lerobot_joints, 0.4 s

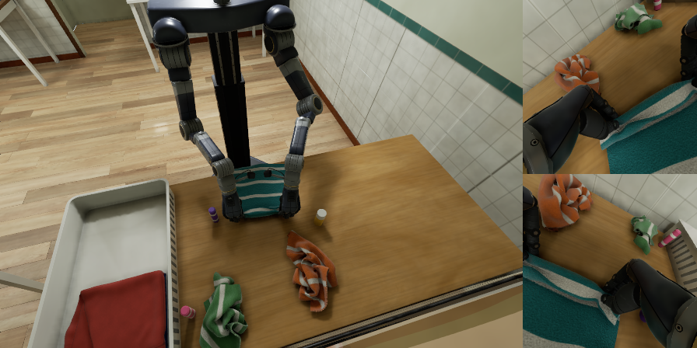R joints 5 26 -26 68 0 -57 36, 588 -98 829, -2 18 -98, 98 -19 -6, 0, tips 16 34 124, 21 49 125, 3 49 126, -13 48 122, -28 49 109. L joints 20 47 -68 54 39 -44 24, 621 72 830, -8 -16 -98, -98 19 5, 1, tips 16 -34 125, 22 -49 125, 5 -49 126, -12 -47 121, -27 -49 109. Torso joints 669. Base. Camera 1045 -125 1733, -58 15 -80, 26 96 -1
{"right_j1.pos": 5.0, "right_j2.pos": 25.8, "right_j3.pos": -25.8, "right_j4.pos": 67.7, "right_j5.pos": 0.3, "right_j6.pos": -57.5, "right_j7.pos": 36.0, "right_grip.pos": 0, "right_thumb_x.pos": 16.3, "right_thumb_y.pos": 33.8, "right_thumb_z.pos": 124.2, "right_index_x.pos": 21.2, "right_index_y.pos": 49.5, "right_index_z.pos": 125.4, "right_middle_x.pos": 2.5, "right_middle_y.pos": 48.7, "right_middle_z.pos": 126.0, "right_ring_x.pos": -12.9, "right_ring_y.pos": 47.5, "right_ring_z.pos": 121.7, "right_little_x.pos": -27.9, "right_little_y.pos": 49.0, "right_little_z.pos": 109.3, "left_j1.pos": 19.8, "left_j2.pos": 46.9, "left_j3.pos": -67.8, "left_j4.pos": 53.8, "left_j5.pos": 39.2, "left_j6.pos": -44.2, "left_j7.pos": 24.2, "left_grip.pos": 1, "left_thumb_x.pos": 16.5, "left_thumb_y.pos": -33.6, "left_thumb_z.pos": 124.7, "left_index_x.pos": 22.1, "left_index_y.pos": -49.3, "left_index_z.pos": 125.4, "left_middle_x.pos": 4.7, "left_middle_y.pos": -49.1, "left_middle_z.pos": 125.9, "left_ring_x.pos": -12.5, "left_ring_y.pos": -46.9, "left_ring_z.pos": 121.5, "left_little_x.pos": -27.2, "left_little_y.pos": -49.1, "left_little_z.pos": 109.3, "t1.pos": 669.4, "forward.pos": 0.0, "left.pos": 0.0, "turn_left.pos": 0.0}

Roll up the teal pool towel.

{"right_j1.pos": 5.1, "right_j2.pos": 30.3, "right_j3.pos": -25.8, "right_j4.pos": 61.9, "right_j5.pos": 5.0, "right_j6.pos": -53.8, "right_j7.pos": 29.9, "right_grip.pos": 0, "right_thumb_x.pos": 19.0, "right_thumb_y.pos": 65.1, "right_thumb_z.pos": 110.6, "right_index_x.pos": 18.7, "right_index_y.pos": 30.3, "right_index_z.pos": 116.2, "right_middle_x.pos": 4.8, "right_middle_y.pos": 38.6, "right_middle_z.pos": 120.7, "right_ring_x.pos": -12.9, "right_ring_y.pos": 48.1, "right_ring_z.pos": 121.6, "right_little_x.pos": -27.7, "right_little_y.pos": 49.8, "right_little_z.pos": 109.3, "left_j1.pos": 18.6, "left_j2.pos": 47.1, "left_j3.pos": -66.6, "left_j4.pos": 52.9, "left_j5.pos": 34.5, "left_j6.pos": -43.9, "left_j7.pos": 30.8, "left_grip.pos": 0, "left_thumb_x.pos": 19.0, "left_thumb_y.pos": -66.9, "left_thumb_z.pos": 109.8, "left_index_x.pos": 18.7, "left_index_y.pos": -30.8, "left_index_z.pos": 116.5, "left_middle_x.pos": 5.0, "left_middle_y.pos": -39.2, "left_middle_z.pos": 120.7, "left_ring_x.pos": -12.3, "left_ring_y.pos": -47.1, "left_ring_z.pos": 122.0, "left_little_x.pos": -27.5, "left_little_y.pos": -49.4, "left_little_z.pos": 109.3, "t1.pos": 669.4, "forward.pos": 0.0, "left.pos": 0.0, "turn_left.pos": 0.0}
